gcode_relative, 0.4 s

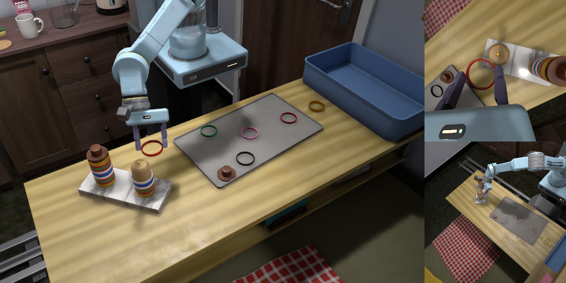R 583 -409 158, 54 -23 -81, -39 -92 0, 55. Base. Camera 1245 -585 775, -64 37 -68, 51 86 -2

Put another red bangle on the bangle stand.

G91 G1 X10.9 Y-37.5 Z0.3 A-0.3 B0.1 C-4.6 S49.1
